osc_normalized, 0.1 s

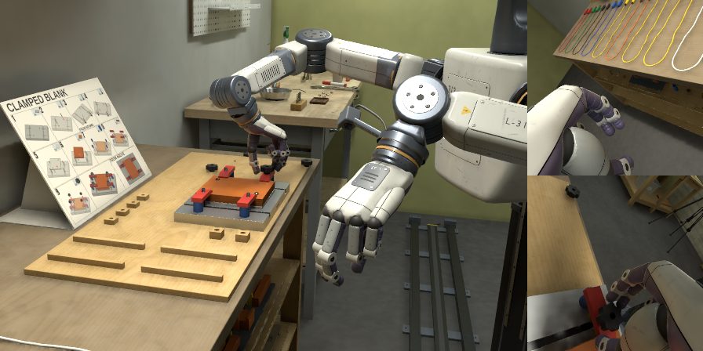R 453 -321 88, -4 0 -100, -93 -37 3, 39, tips 15 19 124, 24 74 125, 6 74 125, -10 40 66, -21 39 59. L 505 413 165, 4 0 -100, -85 -53 -4, 32, tips 15 -23 124, 23 -70 126, 6 -70 125, -10 -40 66, -22 -39 59. Base. Camera 752 1081 494, -20 -94 -29, -98 20 3

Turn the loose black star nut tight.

[0.000, 0.000, 0.000, 0.001, 0.002, 0.105, 0.23, -0.001, 0.025, 0.000, 0.000, -0.021, 0.000, 0.000, -0.022, 0.000, 0.000, 0.000, 0.000, 0.000, 0.000, 0.000, 0.000, 0.000, 0.000, 0.000, 0.000, 0.000, 0.34, 0.000, 0.000, 0.000, 0.000, 0.000, 0.000, 0.000, 0.000, 0.000, 0.000, 0.000, 0.000, 0.000, 0.000, 0.000, 0.000, 0.000, 0.000]
